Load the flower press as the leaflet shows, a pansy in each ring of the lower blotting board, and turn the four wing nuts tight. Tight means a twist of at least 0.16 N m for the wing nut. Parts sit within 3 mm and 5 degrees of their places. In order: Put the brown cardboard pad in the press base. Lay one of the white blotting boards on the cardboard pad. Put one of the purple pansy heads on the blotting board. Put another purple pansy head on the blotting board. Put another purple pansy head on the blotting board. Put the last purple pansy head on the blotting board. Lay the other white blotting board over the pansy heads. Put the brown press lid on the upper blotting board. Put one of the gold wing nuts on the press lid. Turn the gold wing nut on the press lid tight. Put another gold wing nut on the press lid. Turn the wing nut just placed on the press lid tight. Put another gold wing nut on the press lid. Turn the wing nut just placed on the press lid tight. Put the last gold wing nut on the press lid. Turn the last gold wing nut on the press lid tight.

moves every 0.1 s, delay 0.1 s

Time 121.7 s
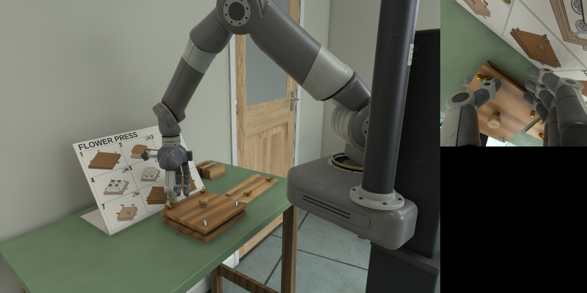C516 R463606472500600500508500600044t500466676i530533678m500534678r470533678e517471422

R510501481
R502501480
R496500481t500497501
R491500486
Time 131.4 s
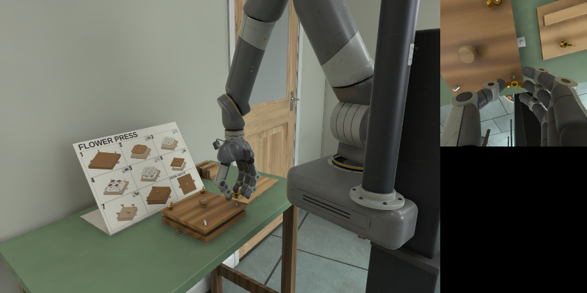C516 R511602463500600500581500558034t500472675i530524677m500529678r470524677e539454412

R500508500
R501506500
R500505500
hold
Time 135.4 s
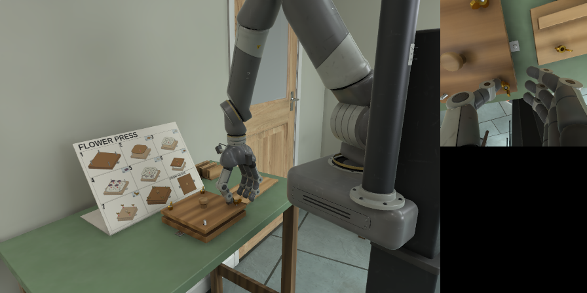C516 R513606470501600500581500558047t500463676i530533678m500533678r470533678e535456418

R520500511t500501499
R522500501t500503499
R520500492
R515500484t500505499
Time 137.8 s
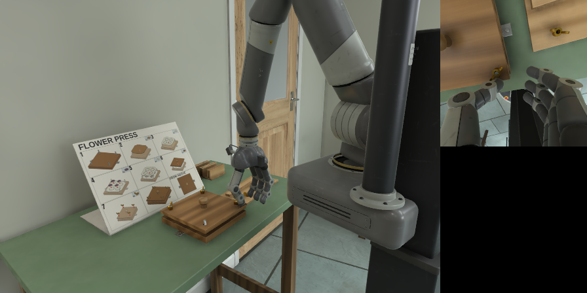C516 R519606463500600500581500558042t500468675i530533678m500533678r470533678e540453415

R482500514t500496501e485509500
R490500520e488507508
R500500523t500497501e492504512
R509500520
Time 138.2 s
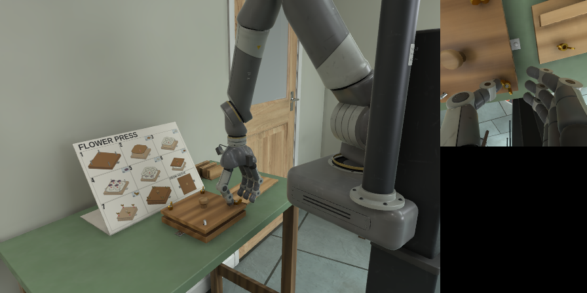C516 R513606469501600500581500558046t500464676i530533678m500533678r470533678e534456417

R517500515
R521500506t500502500
R522500497t500503500
R519500488t500504500
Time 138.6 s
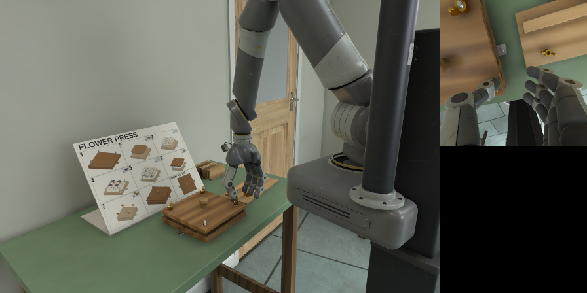C516 R520606474500600500581500558048t500461677i530533678m500533678r470533678e537454421

R513500481t500504499
R504500478t500503499
R496501478
R489501482
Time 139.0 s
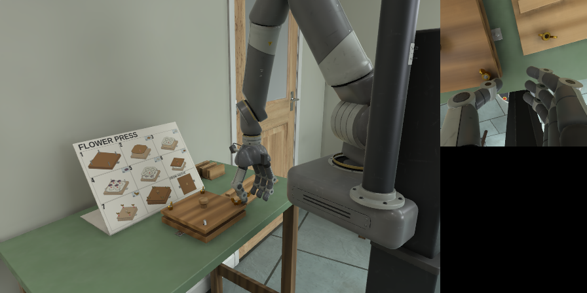C516 R524606466500600500581500558042t500467676i530533678m500533678r470533678e541452418

R485500489
R483500496t500497501
R484500501
R487500506t500496501
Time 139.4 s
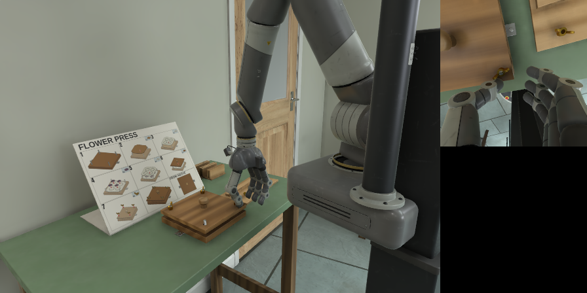C516 R519606462500600500581500558042t500468675i530533678m500533678r470533678e540453415

R490500509
R492500510t500493501
R493499511t500492501
R493499510t500492501
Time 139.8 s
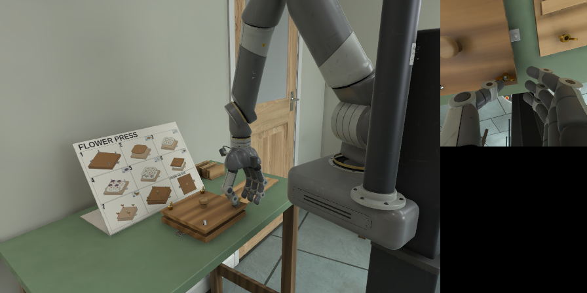C516 R516606463501600499580500559041t500468675i530533678m500533678r470533678e537454415

Rt500492501
hold
Rt500492501
Rt500492501
Rt500492501
Rt500492501
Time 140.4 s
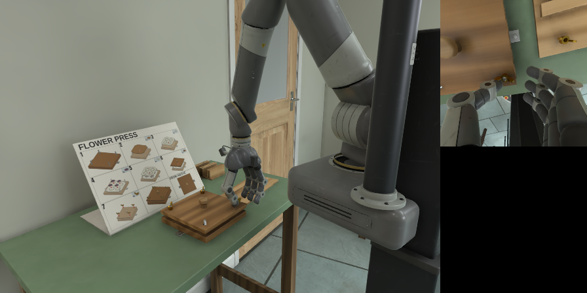C516 R516606464501600499580500560044t500466675i530533678m500533678r470533678e537454416

R493499506t500491501
R496499502
R498495498
R500489495t500491502
R503484500t500494501
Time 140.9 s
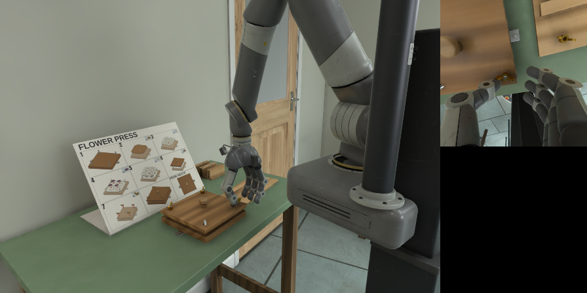C516 R516604463500600500581500559050t500459676i530533678m500533678r470533678e541452414

R506481510500502500500t500501500
R506487525500503500500t500506499e501500504
R507500538500503500500t500507499e482509514
R508510545500503500500
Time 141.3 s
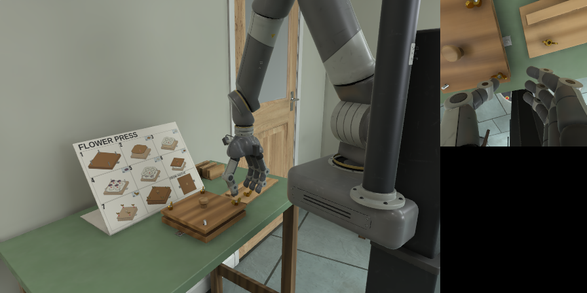C516 R519599473500600500583500556048t500462676i530533678m500533678r470533678e541452416

R510513546500504500500
R510513543500503500500
R508513537500502500500
R506510529501502500500
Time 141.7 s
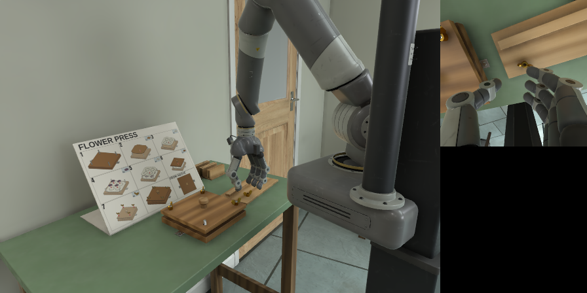C516 R522605491500600499585500553045t500464676i530533678m500533678r470533678e531459430

R505506519501502500500
R503503509
hold
R500500501
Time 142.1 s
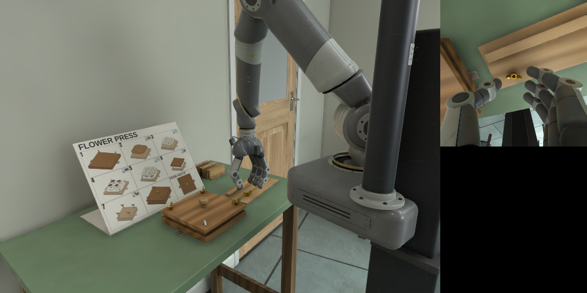C516 R524607497500600500586500551045t500464676i530533678m500533678r470533678e529462435

hold
hold
R500504500
R500509500
R499513501
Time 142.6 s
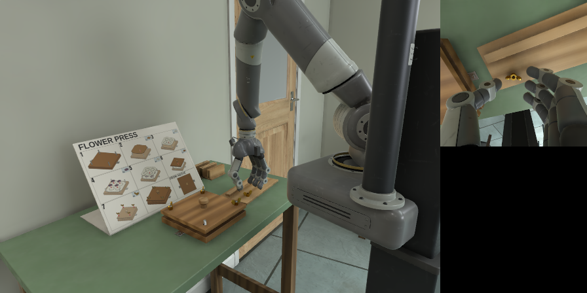C516 R524609497500600500586500551045t500464676i530533678m500533678r470533678e528463436

R499514501
R500513500
R501510500
R501505499
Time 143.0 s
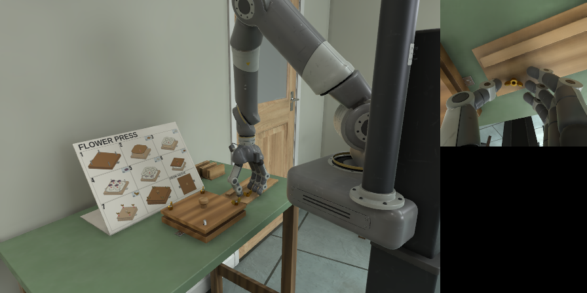C516 R523615497500600500586500551045t500464676i530533678m500533678r470533678e525466439

hold
R500500500
hold
Rt500504500i500496500m500495500r500495500
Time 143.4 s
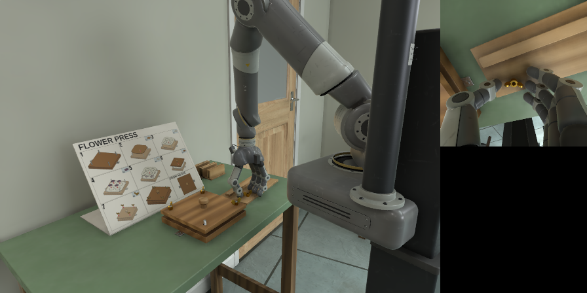C516 R523615497500600500586500551045t500464676i530533678m500533678r470533678e525466439

Rt500505500i500495500m500494500
Rt500505500r500495500
Rt500505500i500495500m500496500r500496500
Rt500502500i500499500m500498500r500499500
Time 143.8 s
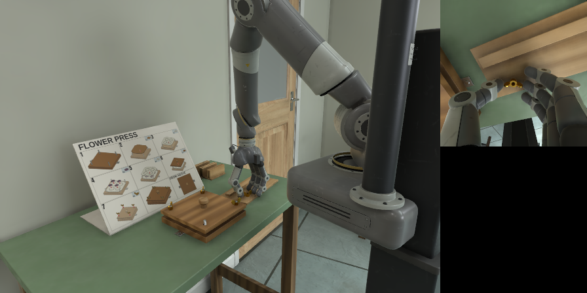C516 R523615497500600500586500551036t500469676i530528678m500528679r470528678e525466440

Rt500504499i500499500m500497499r500499500
Rt500506498i500499499m500495498r500498499
Rt500507498
Rt500508498i500497499m500493498r500496499
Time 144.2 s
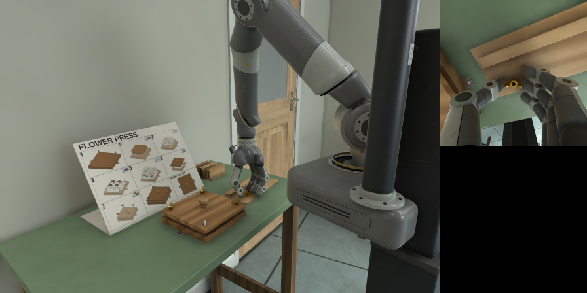C516 R523615497500600500586500551035t500470675i530526677m500528678r470526678e525466440

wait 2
Rm500492498
Ri500499500m500491498r500499500
R500499500
R500493500
R499486499
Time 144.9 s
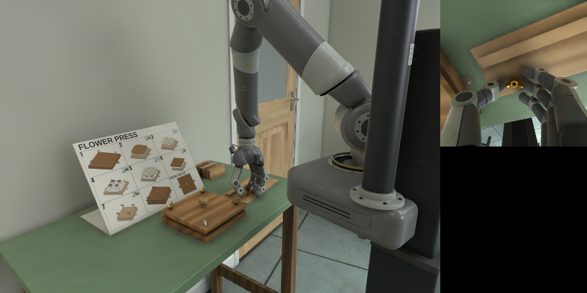C516 R523615497500600500586500551034t500472675i530524677m500529678r470523677e525466439

R495479492500501500500
R490475483500502500500
R482479470500503500500
R476485460500505500500
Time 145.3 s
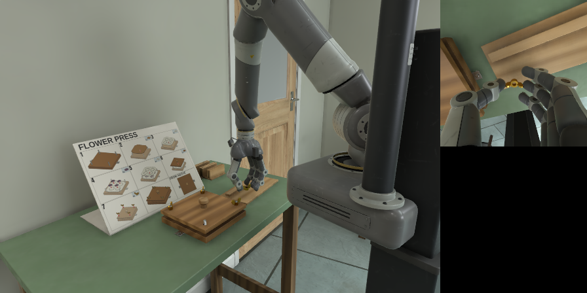C516 R520605492500600500587500549034t500472675i530523677m500529678r470522677e531459428

R473488456499506500500
R473488455499505500500e508495459
R473489455500505499500e508497460
R472490455500506499500e509498464
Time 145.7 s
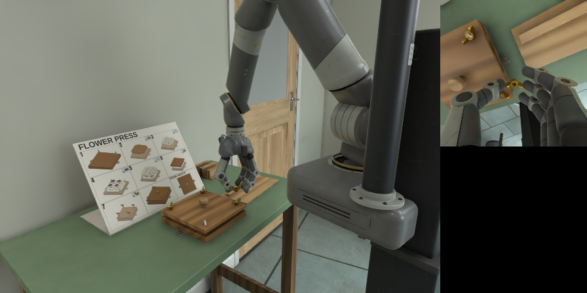C516 R509600472500600500591500542034t500472675i530523677m500529678r470522677e535456410

R472492455499506500500e509500466
R473494455499505500500
R473495454499505500500
R473495455500505500500
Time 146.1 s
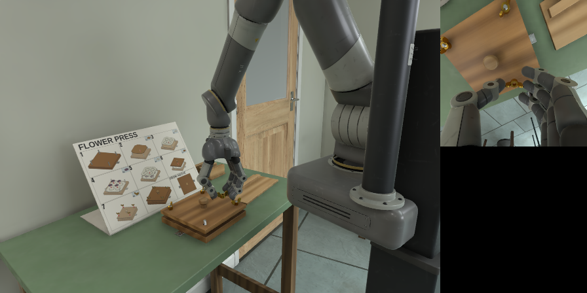C516 R497596452500600500594500534034t500472675i530523677m500529678r470522677e539457395

R475497460500505500500
R480499466499504501500
R488505481499502501500
R496510494
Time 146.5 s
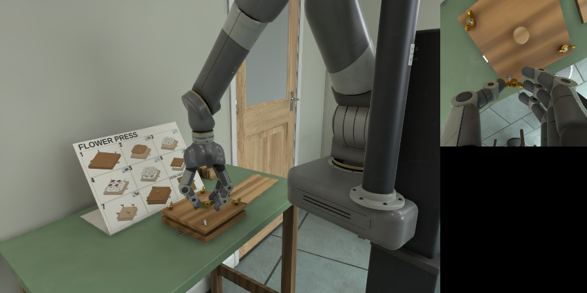C516 R487595435500600501596500527034t500472675i530523677m500529678r470522677e540460385

R500508500
hold
R501500500
hold
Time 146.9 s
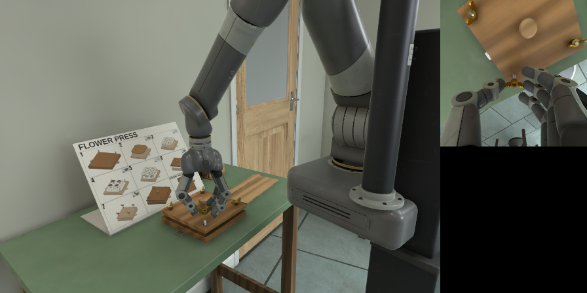C516 R487598434500600500596500527034t500472675i530523677m500529678r470522677e539461385

hold
R500504500
R500508500
R500510501
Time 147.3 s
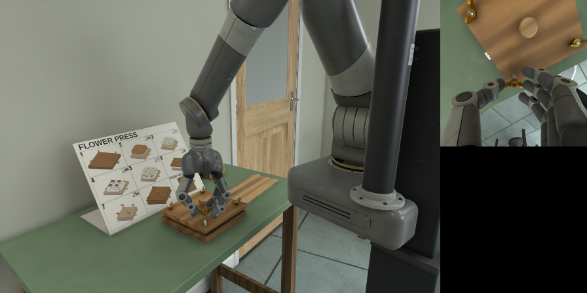C516 R487600434500600500596500527034t500472675i530523677m500529678r470522677e537462385

R500509501
R500509500
R500508500
R500506500
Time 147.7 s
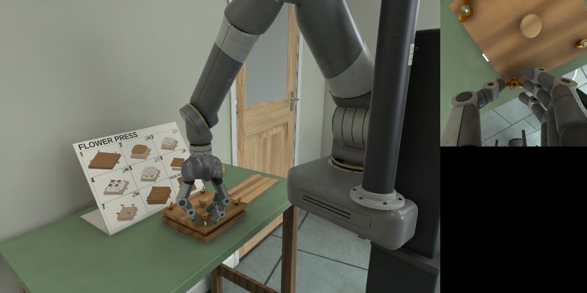C516 R486604434500600500596500527034t500472675i530523677m500529678r470522677e534464385

R500505500
hold
hold
hold
Rt500504499m500493498
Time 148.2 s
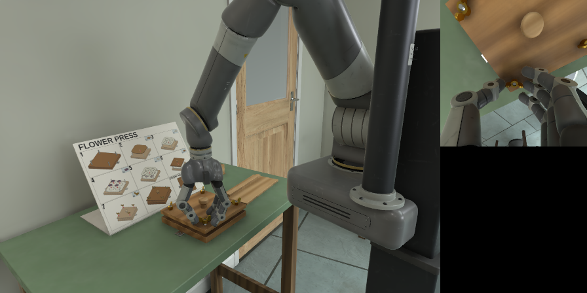C516 R486605434500600500596500527036t500471676i530524677m500530679r470523677e533464385

Rt500501500m500497500
Rt500499500i500501500m500501500r500501500
Rt500498500i500503500m500502500r500503500
Rt500497500i500504500m500503500r500504500
Rt500496500i500505500m500504500r500505500
Rt500495500i500506501r500507501
Ri500505501m500501500r500507501
Ri500504501
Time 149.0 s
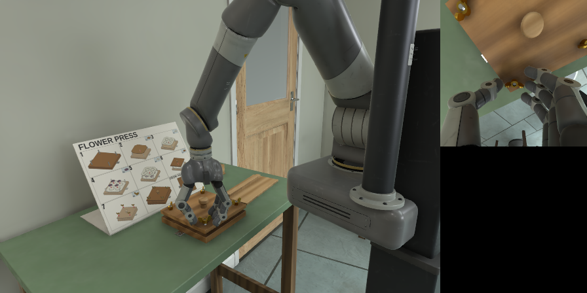C516 R486606434500600500596500527045t500466676i530530678m500534679r470530678e533464385

Rm500499499
R501500499i500502500
R505500495
R510499491
R512499493
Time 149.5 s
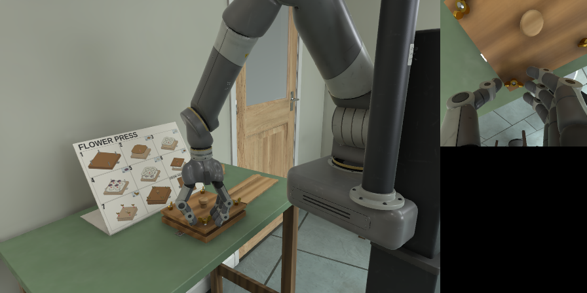C516 R488606433500600500596500527044t500465676i530533678m500533678r470532678e535463385

R512500498
R503500505
R495500511
R495500517
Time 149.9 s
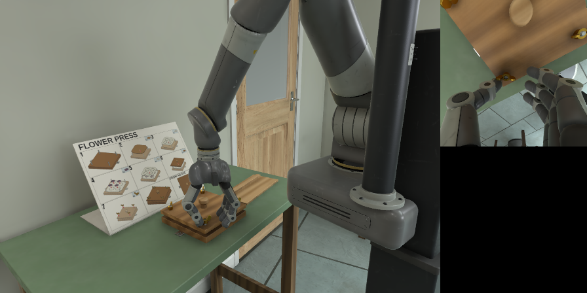C516 R491605433500600500596500527044t500465676i530533678m500533678r470532678e535463386

R499500522
R508500521
R517500515
R521500506
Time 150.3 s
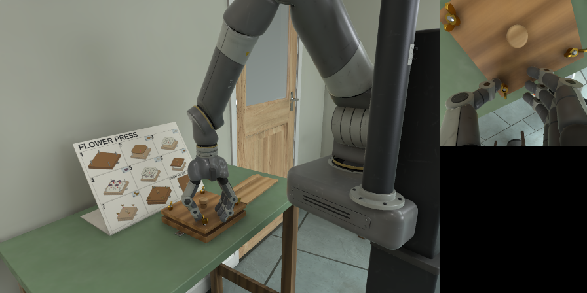C516 R492606441500600500596500527046t500463676i530533678m500533678r470532678e534462391

R522500497t500502500
R518500488t500503500
R512500481t500504500
R502500478
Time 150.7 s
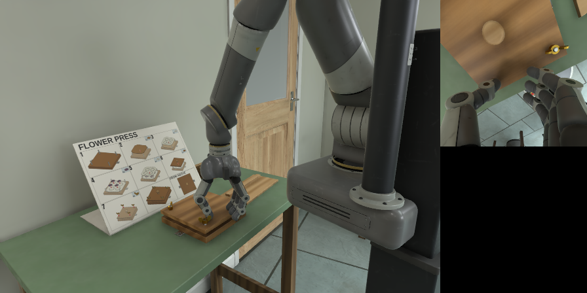C516 R500605439499600500596501527046t500463676i530533678m500533678r470532678e539458391

R493501477
R484501483
R479500491
R477500502t500497500
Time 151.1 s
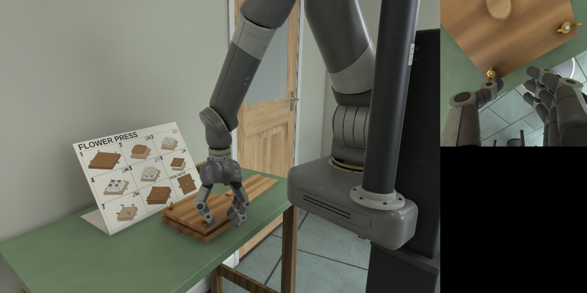C516 R497606431500600500596500527041t500468676i530533678m500533678r470532678e539460385

R480500511t500496500
R488500519
R496500523t500496500
R506500522e493501509
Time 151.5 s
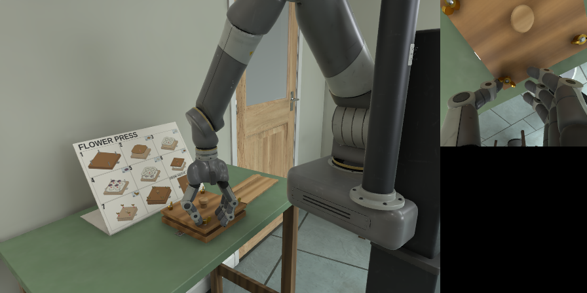C516 R490606436500600500596500527044t500465676i530533678m500533678r470532678e533463388

R515500517t500498500e499498508
R520500508e506493507
R522500499t500502500
R520500490
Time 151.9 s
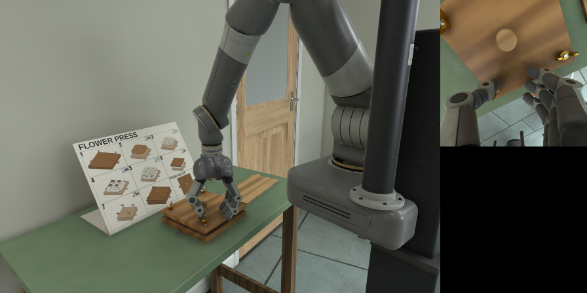C516 R496606442500600500596500527049t500461676i530533678m500533678r470532678e535460391

R514500482t500505500
R504500477
R495500477t500504500
R486501482
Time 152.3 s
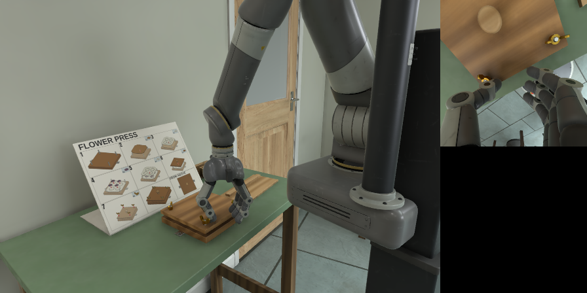C516 R500606435499600500596501526043t500466676i530533678m500533678r470532678e540459387

R480501489
R477501500t500497501
R479500509
R486500517t500496501
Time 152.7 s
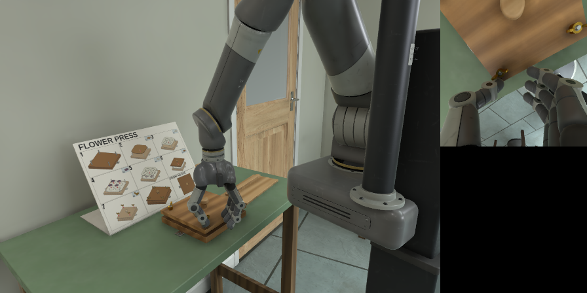C516 R494606431500600500596500527041t500469676i530533678m500533678r470532678e538462385

R494500522t500495500
R504500522t500496500
R513500519
R519500511
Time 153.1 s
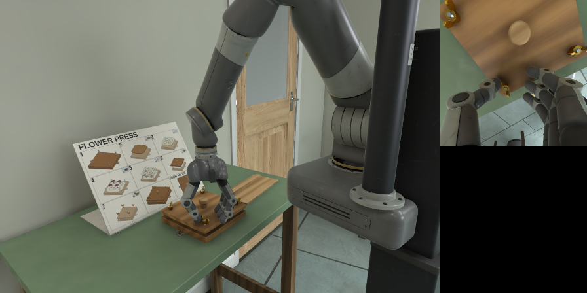C516 R491606440500600500596500527047t500462676i530533678m500533678r470532678e533463390

R522500502
R521500492t500503499
R516500484t500504499
R506500478t500505499
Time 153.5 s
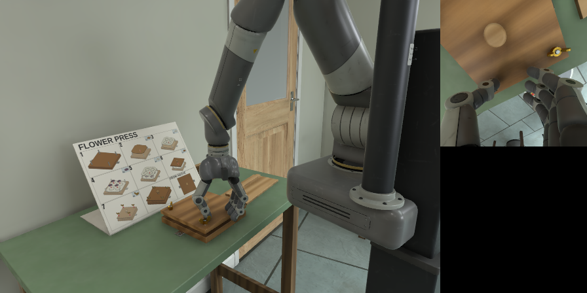C516 R500606440499600500596501526048t500462676i530533678m500533678r470532678e538459391

R497500476
R488500480t500502500
R481501487
R477501497t500498501
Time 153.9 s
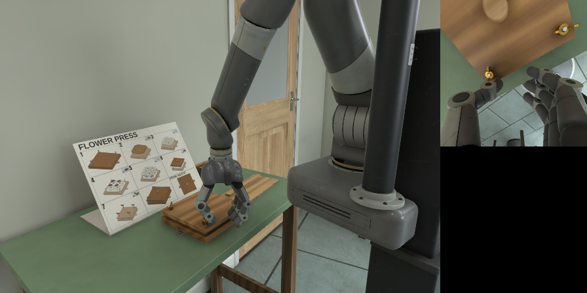C516 R498606432500600500596500527041t500468675i530533678m500533678r470532678e539460386

R478500507t500497501
R484500516t500496501
R492500521t500496501
R501500522t500496501
